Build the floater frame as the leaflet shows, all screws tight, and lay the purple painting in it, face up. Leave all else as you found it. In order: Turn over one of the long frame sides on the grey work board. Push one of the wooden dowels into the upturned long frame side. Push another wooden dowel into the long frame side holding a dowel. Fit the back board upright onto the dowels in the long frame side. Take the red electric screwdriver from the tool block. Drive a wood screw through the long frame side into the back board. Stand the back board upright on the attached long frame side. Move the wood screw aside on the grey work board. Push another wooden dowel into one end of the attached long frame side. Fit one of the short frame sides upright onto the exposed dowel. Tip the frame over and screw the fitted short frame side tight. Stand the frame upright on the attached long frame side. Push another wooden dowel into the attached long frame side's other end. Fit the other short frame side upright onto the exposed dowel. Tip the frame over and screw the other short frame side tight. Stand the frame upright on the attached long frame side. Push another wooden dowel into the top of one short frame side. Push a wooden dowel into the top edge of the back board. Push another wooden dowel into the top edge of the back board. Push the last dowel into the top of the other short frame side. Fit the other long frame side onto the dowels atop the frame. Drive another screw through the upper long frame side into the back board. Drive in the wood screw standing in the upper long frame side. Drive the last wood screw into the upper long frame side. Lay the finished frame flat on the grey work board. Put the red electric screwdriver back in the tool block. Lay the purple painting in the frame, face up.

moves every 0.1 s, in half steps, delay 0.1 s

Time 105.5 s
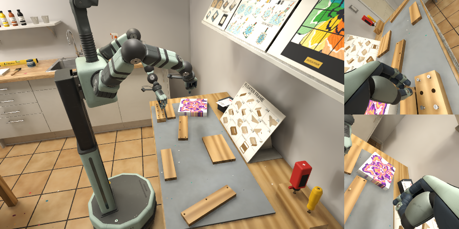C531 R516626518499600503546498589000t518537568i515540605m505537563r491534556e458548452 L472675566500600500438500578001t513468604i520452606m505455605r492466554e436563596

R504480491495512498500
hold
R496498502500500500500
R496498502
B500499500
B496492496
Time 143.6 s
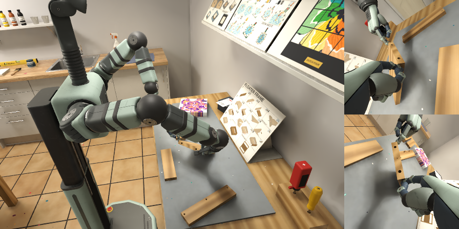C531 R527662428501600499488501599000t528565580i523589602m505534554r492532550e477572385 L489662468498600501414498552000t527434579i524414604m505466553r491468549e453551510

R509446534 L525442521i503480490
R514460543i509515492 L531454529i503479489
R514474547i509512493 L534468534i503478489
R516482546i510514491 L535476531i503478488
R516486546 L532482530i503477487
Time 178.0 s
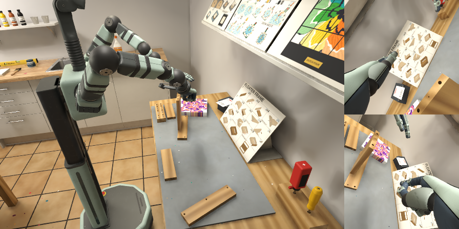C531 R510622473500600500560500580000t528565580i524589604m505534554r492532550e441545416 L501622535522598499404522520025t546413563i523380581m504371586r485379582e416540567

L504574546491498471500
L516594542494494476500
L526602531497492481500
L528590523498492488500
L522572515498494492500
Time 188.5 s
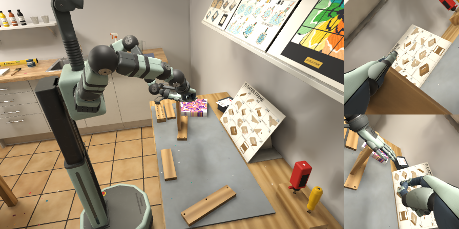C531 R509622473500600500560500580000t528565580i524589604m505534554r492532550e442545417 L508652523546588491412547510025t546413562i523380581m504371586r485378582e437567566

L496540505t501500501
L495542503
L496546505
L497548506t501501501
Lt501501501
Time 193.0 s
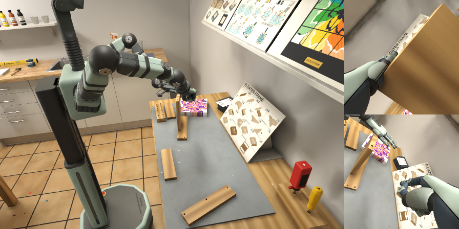C531 R510622473500600500560500580000t528565580i524589604m505534554r492532550e442545417 L510653547545589491412546510025t547413563i523380581m504371586r485378582e433566579

L495484466
L492478434
L485486408
L486492403t499499499e523512449
L490506423t498499499
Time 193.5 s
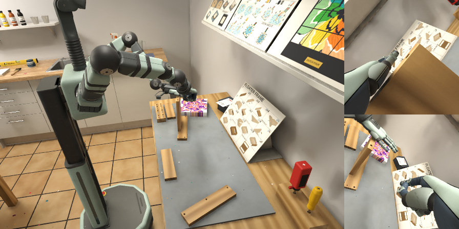C531 R510622473500600500560500580000t528565580i524589604m505534554r492532550e441545416 L509650533546589493412547512026t549414563i523380581m504371586r485378582e433563573

L496516454
L498522483
L496520497
L494526501t499500500
L496532500t501500500
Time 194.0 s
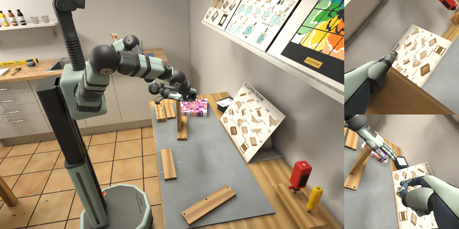C531 R510622473500600500560500580000t528565580i524589604m505534554r492532550e442544416 L508652524547588493413548511025t546413562i523380581m504371586r485378582e437566567

L496538502
L495542503
L496544505
hold
Lt501501501
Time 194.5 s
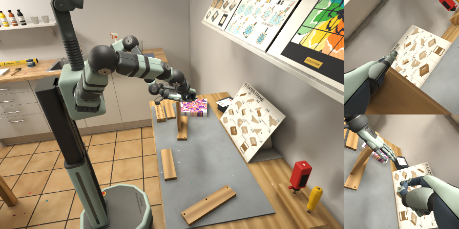C531 R509622473500600500560500580000t528565580i524589604m505534554r492532550e442545417 L508652523546588492412547510024t547412562i523380581m504371586r485378582e437567566

hold
hold
L497544506
Lt500501501
L497546506
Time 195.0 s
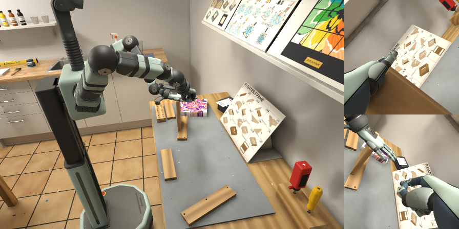C531 R509622473500600500560500580000t528565580i524589604m505534554r492532550e442545417 L508652523546588491412547510025t547413562i523380581m504371586r485378582e437567566

L497548506t500501501
Lt500500501
Lt501501501
Lt499500501
Lt500501501
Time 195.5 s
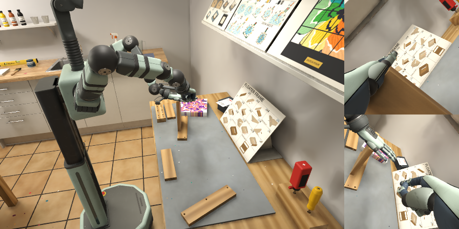C531 R509621473500600500560500580000t528565580i524589604m505534554r492532550e442545417 L508652523546588491412547510025t546413562i523380581m504371586r485378582e437568567

hold
hold
Lt500500501
L496548505t501500500
hold
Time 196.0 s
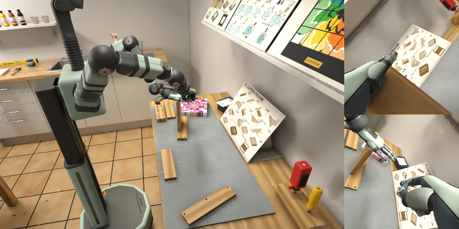C531 R509621473500600500560500580000t528565580i524589604m505534554r492532550e442545417 L508652523546588491412547510025t546413563i523380581m504371586r485378582e437568567

Lt502501501
hold
hold
Lt502501501
Lt501501501
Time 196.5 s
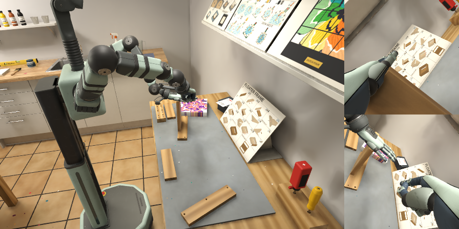C531 R509621473500600500560499580000t528565580i524589604m505534554r492532550e442545417 L508652523546588491412547510025t547413563i523380581m504371586r485378582e437568566

Lt501501501
Lt499500501
hold
hold
hold
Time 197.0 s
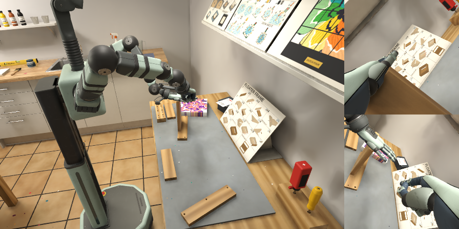C531 R509621473500600500560499580000t528565580i524589604m505534554r492532550e442545417 L508652523546588491412547510025t548413563i523380581m504371586r485378582e437568566

hold
Lt501501501
hold
Lt501501500
hold
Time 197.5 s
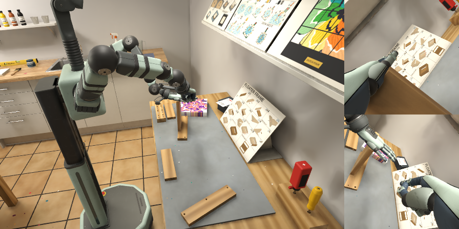C531 R509621473500600500560500580000t528565580i524589604m505534554r492532550e442545417 L508652523546588491412547510025t548413563i523380581m504371586r485378582e437568566

Lt500501500
Lt501500500
hold
Lt500499500
Lt500500501
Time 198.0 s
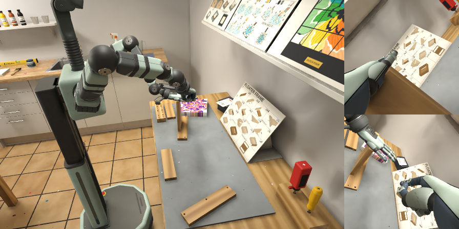C531 R509621473500600500560500580000t528565580i524589604m505534554r492532550e442545417 L508653523546588491412547510025t548413562i523380581m504371586r485378582e437568567

Lt501501500
hold
Lt500501500
Lt500500501
Lt502501501
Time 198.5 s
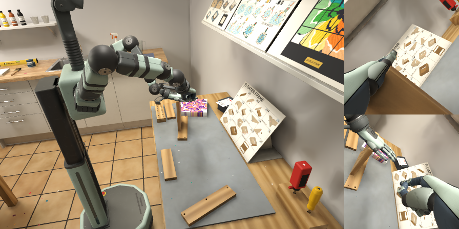C531 R509621473500600500560500580000t528565580i524589604m505534554r492532550e442545417 L508653524546588491412547510024t546412561i523380581m504371586r485378582e437568567

hold
L494546506t500501501
L494530506
L496508505
L497476504t501501501
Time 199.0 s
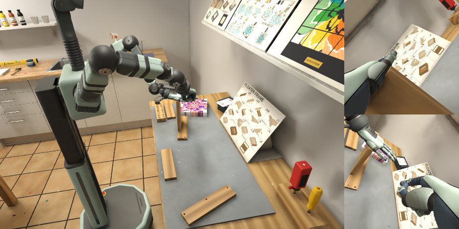C531 R510622473500600500560500580000t528565580i524589604m505534554r492532550e442545417 L508652524545589492412546510024t546412561i523380581m504371586r485378582e437567567

L496444502t502501501
L494418501t500500501
L491412500
L496428500503500510500
L501452502504500525500e479470502
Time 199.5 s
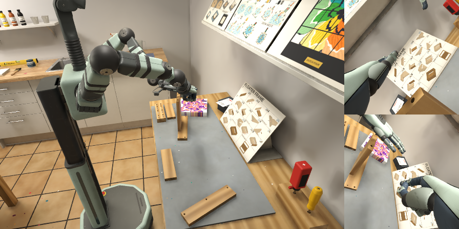C531 R510621473500600500560500580000t528565580i524589604m505534554r492532550e441544416 L508636524546589493412546512025t547413563i523380581m504371586r485378582e431557568

L506464503506500536500
L505468502505500538500
L503466501505500538500
L498468501504500537500
L497470499504500532500
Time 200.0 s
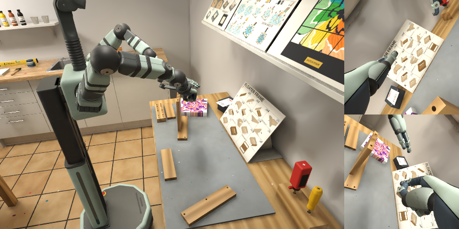C531 R510622473500600500560500580000t528565580i524589604m505534554r492532550e442544416 L509628524515599498402515513025t547413563i523380581m504371586r485378582e427550566

L497478499503500526500
L498488501501500515500
hold
L497500504
hold
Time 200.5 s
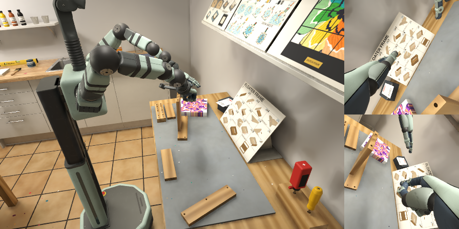C531 R510622473500600500560500580000t528565580i524589604m505534554r492532550e442544416 L508624524500600500401500514025t547413563i523380581m504371586r485378582e427549562

hold
hold
B500499501
B498494506
B495486513
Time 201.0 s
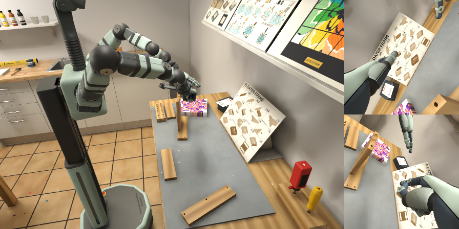C531 R510622473500600500560500580000t528565580i524589604m505534554r492532550e442544416 L508624524500600500401500513025t547413563i523380581m504371586r485378582e427549562

B492477522
B490469529
B488462536
B486455542
B484450547
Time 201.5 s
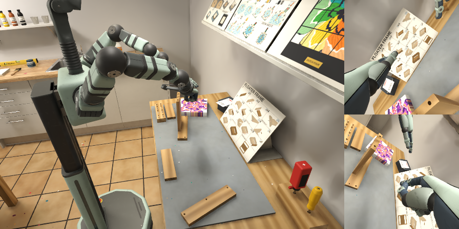C531 R512622471500600500551500586000t528565580i524589604m505534554r492532550e448544409 L505624522500600500400500503025t547413563i523380581m504371586r485378582e421549553

B483444552
B482441556
B482440557
B481439558
B482439557
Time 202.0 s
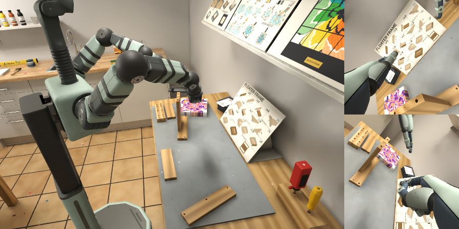C531 R517622468500600500534500594000t528565580i524589604m505534554r492532550e466544395 L500624516500600500401500484025t547413563i523380581m504371586r485378582e412549531

B482440556
B483444553
B484448550
B485453545
B487459538
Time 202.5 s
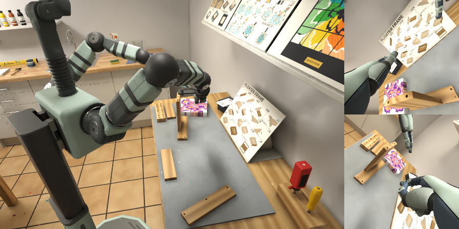C531 R523622466500600500515500599000t528565580i524589604m505534554r492532550e487544385 L497624510500600500406500465025t547413563i523380581m504371586r485378582e407549507

B489466531
B492474525
B494482518
B497491509
hold
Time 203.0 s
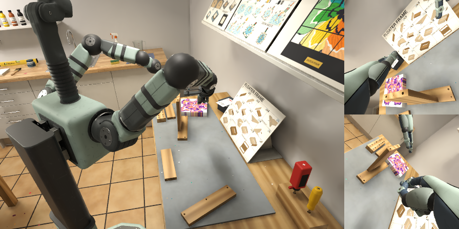C531 R525622466500600500505500600000t528565580i524589604m505534554r492532550e499544382 L496624507500600500410500456025t547413563i523380581m504371586r485378582e406549494

hold
hold
Rt499494508i499503499m500499505r500499501
Rt497474521i497502499m500502524r500495512
Rt493452526i495500500m499525546r499510541
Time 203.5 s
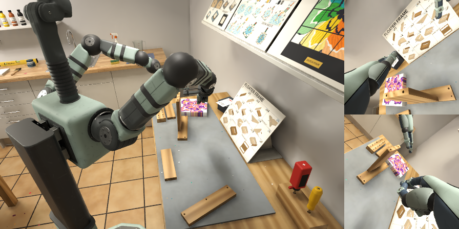C531 R525622466500600500505500600000t527563583i523590604m505533556r492531550e500544381 L495624507500600500410500456025t547413563i523380581m504371586r485378582e406549494

Rt489435517i495498501m499545545r498537551
Rt488447506m499552528r498560539
Rt491469499m500536508r499546515
Rt495485497m500518500
Ri500501500m500507499r500512498
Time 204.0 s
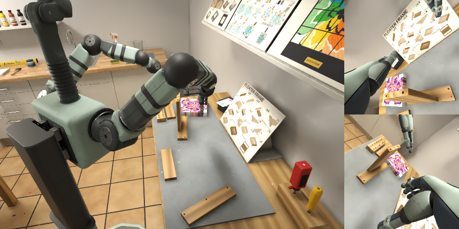C531 R525622466500600500505500600079t514495605i518588605m504585606r490581604e500544381 L495624507500600500410500456025t547413563i523380581m504371586r485378582e406549494

hold
R504496498500502500500t499503501i500498501m500499500r500500499
R526484493501510502500t500505501i500494501m500496500r500497499
R552472488501520502500t500506501i500494501
R576464482502528504500i500497500m500496500r500496500
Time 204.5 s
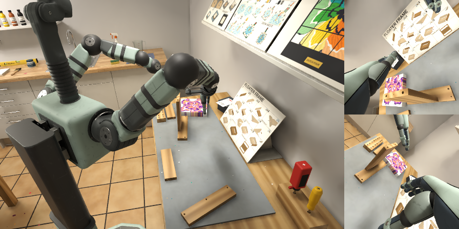C531 R529620465499600501510499600079t513494604i518583606m504586605r490585602e500545381 L495624507500600500410500456025t547413563i523380581m504371586r485378582e407549493

R591464476503532505500t500502500i500501499m500496500
R598472467503536505500
R601480459502538504500i500503498
R597490452499538503500i500503498
R594496447499538503500i500504498
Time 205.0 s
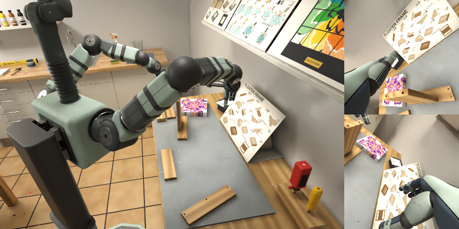C531 R554613457495600503540499592071t513497605i517579607m504582605r490582602e501547380 L495624507500600500410500456025t547413563i523380581m504371586r485378582e407549494

R590502440499538503500t500503501i500506499m500499500
R587506435499536503500t500508501i500504499m500498500
R583512430498536501500t499500500i500504499m499500500
R578514426500536500500t500498499i500499499m500501500
R573518420498536501500t500498500i500501500m500500499
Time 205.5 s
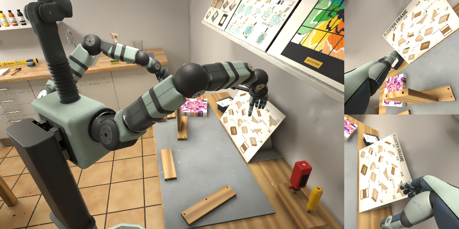C531 R578615440494600504568501574069t513501605i517584606m503581605r490582602e506551380 L495624507500600500410500456025t547413563i523380581m504371586r485378582e406549494

R569520417497534499500t500506501i500498501m500498500
R564522416497534499500t500498500i500500499m500501500
R559524411496534497500t500502500i500499500m500499500
R554526410496532497500t500506500i500497500m500498500
R548528408496532497500t500513500i500494501m500496500
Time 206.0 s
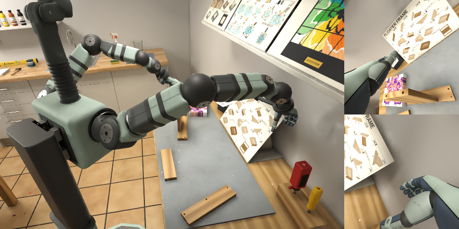C531 R596621418495600504587502549069t513500605i517582606m503581605r490582602e510558379 L495624507500600500410500456025t547413563i523380581m504371586r485378582e406549494

R543532407496532497500t500495499i500500499m500502500
R539534404495532496500m500503500
R535538404495530496500
R529540410495528496500
R521536425495522496500
